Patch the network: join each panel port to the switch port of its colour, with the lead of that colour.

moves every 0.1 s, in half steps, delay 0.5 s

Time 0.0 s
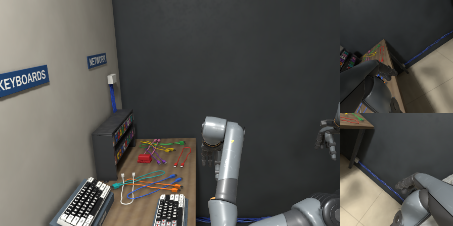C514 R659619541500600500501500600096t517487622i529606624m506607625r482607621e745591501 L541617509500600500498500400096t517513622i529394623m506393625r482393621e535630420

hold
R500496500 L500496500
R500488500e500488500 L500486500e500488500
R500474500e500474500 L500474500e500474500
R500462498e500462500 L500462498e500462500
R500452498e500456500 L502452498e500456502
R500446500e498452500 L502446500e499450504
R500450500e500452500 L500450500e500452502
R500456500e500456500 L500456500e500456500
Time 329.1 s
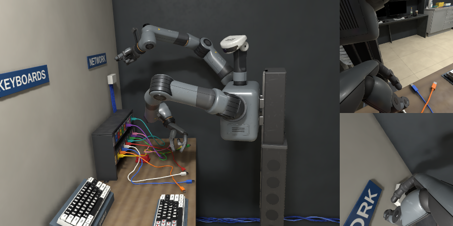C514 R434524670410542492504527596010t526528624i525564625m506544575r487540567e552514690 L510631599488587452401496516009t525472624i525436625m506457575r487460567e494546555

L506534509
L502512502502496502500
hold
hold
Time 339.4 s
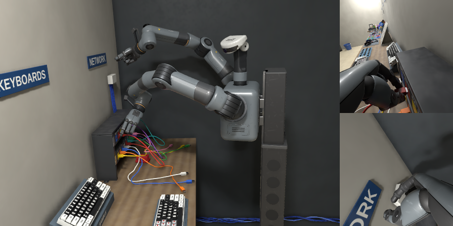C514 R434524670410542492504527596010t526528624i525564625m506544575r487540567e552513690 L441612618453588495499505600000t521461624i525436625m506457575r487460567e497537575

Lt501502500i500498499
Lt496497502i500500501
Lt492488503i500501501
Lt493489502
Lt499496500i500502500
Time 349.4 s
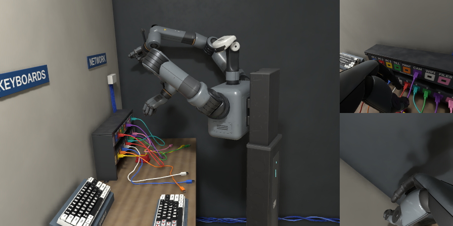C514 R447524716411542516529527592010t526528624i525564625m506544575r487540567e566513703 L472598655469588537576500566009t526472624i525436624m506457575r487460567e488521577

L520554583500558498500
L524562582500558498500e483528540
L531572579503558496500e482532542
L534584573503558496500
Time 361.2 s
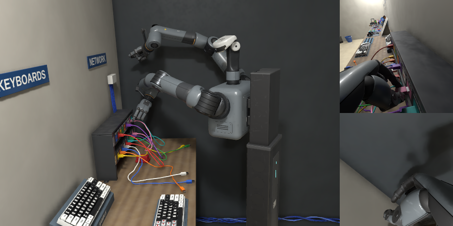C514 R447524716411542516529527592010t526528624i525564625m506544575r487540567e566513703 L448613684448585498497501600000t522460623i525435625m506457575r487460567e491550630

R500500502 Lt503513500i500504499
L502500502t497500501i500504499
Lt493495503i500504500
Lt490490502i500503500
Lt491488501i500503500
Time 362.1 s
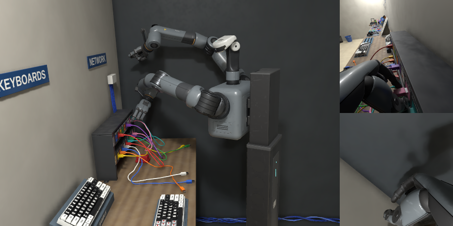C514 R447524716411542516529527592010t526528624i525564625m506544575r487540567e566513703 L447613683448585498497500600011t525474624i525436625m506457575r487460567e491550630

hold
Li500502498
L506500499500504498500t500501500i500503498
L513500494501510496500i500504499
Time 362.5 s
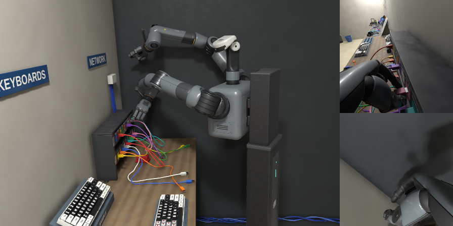C514 R447524716411542516529527592010t526528624i525564625m506544575r487540567e566513703 L447613683448585498497500600005t523468624i525436625m506457575r487460567e491550630

L518500493501512496500
L518500491501510496500i500504501
R500500498 L516500491501510496500
L514500492501510496500i500501501
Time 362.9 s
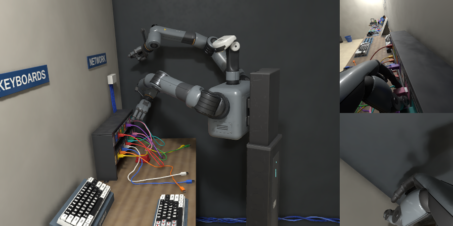C514 R447524716411542516529527592010t526528624i525564625m506544575r487540567e566513703 L447613683448585498497500600008t525471624i525435624m506457575r487460567e491551630

L509502496i500498501
Li500497500
L500500498500500500500
hold
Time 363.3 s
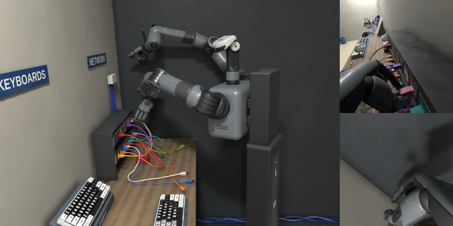C514 R447524716411542516529527592010t526528624i525564625m506544575r487540567e566513703 L450613682450587503505500600007t525471624i525438624m506457575r487460567e489547627

Li500499500
Lt500493500i500507500
Lt500489500i499512498
Li499512497
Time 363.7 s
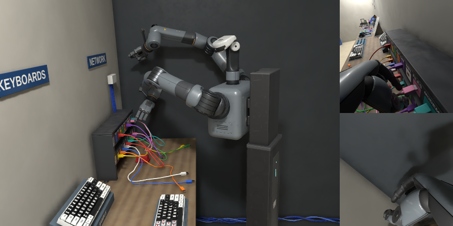C514 R447524716411542516529527592010t526528624i525564625m506544575r487540567e566513703 L452614681452587505509499600008t525472624i525437625m506457575r487460567e488545624

Lt500493499i499509497
Lt501490498i499512495
R500500502 L500500502t502486496i499516492
Lt502483495i499517492
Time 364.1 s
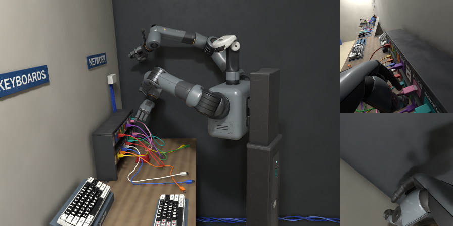C514 R447524716411542516529527592010t526528624i525564625m506544575r487540567e566513703 L452614681452587505509499600007t525470624i525438625m506457575r487460567e488545624

L500500500t503480493i499517492
Lt503477491
R500500498 Lt504477490
hold
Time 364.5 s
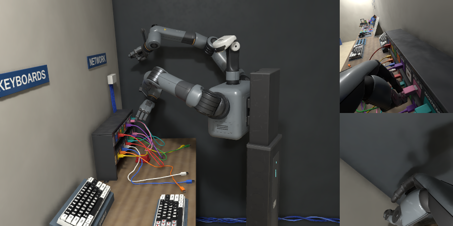C514 R447524716411542516529527592010t526528624i525564625m506544575r487540567e566513703 L452614681452587505509499600000t524465625i524445624m506457575r487460567e488545624

hold
hold
hold
hold
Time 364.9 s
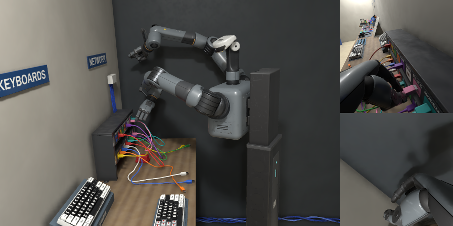C514 R447524716411542516529527592010t526528624i525564625m506544575r487540567e566513703 L452614681452587505509499600000t525464625i524446624m506457575r487460567e488545624

L496500499
hold
R500500500
hold
L496500497
R498500498
L490500498
L486500499
L480500498t501497499i500505498
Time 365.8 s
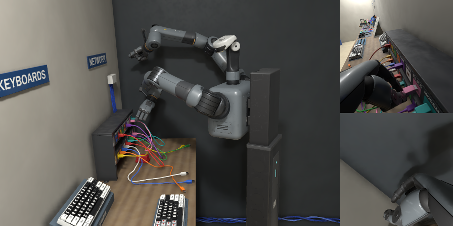C514 R447524716411542516529527592010t526528624i525564625m506544575r487540567e566513703 L452614681452587505509499600000t525463624i524445624m506457575r487460567e488545624

L476500500t501495498i499509496
L474502499t502492498i499512494
L474504499t504487496i499515492
L471502501t506483495i499516491
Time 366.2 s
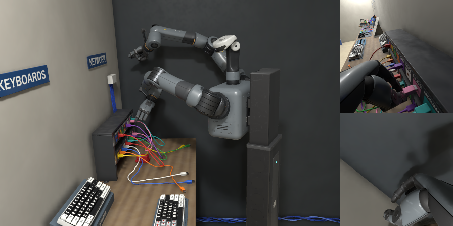C514 R447524716411542516529527592010t526528624i525564625m506544575r487540567e566513703 L452614681452588505509499600000t525463624i524445624m506457575r487460567e488545624

L465502502t507479493i499516492
L461504503
L457504502
L455504502t504496499i500505499
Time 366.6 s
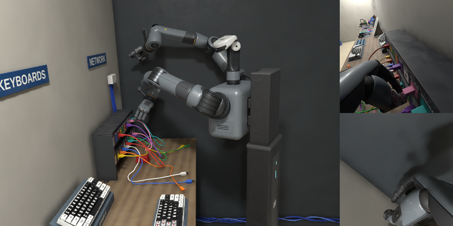C514 R448524716411542516529527592010t526528624i525564625m506544575r487540567e566513703 L450613681452588505509499600000t523465624i524447623m506457575r487460567e488545624

L459504501t506493498i499508498
L478506500t508490497i499511497
L494506499t511486495i499513496
L496506499t512483492i499515493
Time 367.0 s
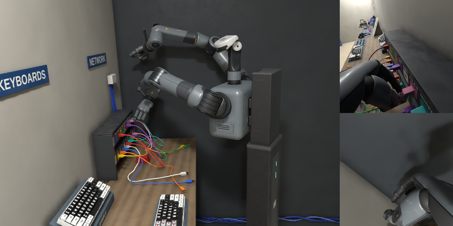C514 R449523715410541516529527592010t526528624i525564625m506544575r487540567e566513703 L450613681453588505509500600000t523464624i524446623m506457575r487460567e488546625

L494504501t512479490
R500500502
L492502501
Lt500507500i501492500
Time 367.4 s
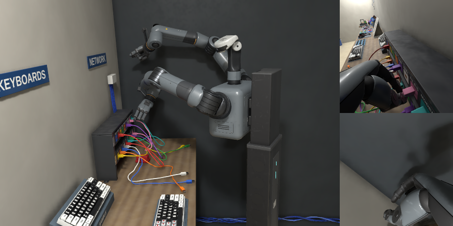C514 R449523716410541516529527592010t526528624i525564625m506544575r487540567e566513703 L450613681452588505509500600000t523465625i524446624m506457575r487460567e488546624

Lt499514500
Lt498519499i501492500
Lt499513499i501492499
Lt500499500i501495500
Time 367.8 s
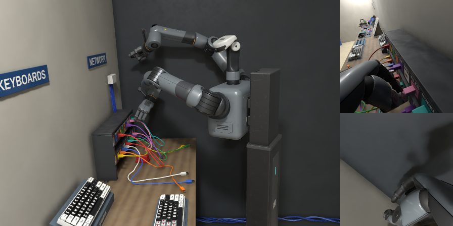C514 R447524716411542516529527592010t526528624i525564625m506544575r487540567e566513703 L450613681452587505509500600000t526464624i524446624m506457575r487460567e488545624

Lt500492501i500498501
Lt501491501i500501502
hold
hold
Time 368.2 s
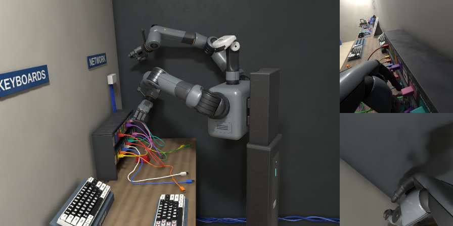C514 R446524716411542516529527592010t526528624i525564625m506544575r487540567e566513703 L449614681452587505509499600015t525479623i525438623m506457575r487460567e488545624

Lt500499500
hold
hold
R500500500
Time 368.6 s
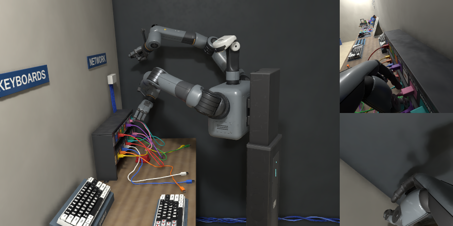C514 R447524716411542516529527592010t526528624i525564625m506544575r487540567e566513703 L449613681452587505509499600011t525473624i525435625m506457575r487460567e488545624

hold
L502500500
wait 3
L508484499
L518470499
L533464498e511470494
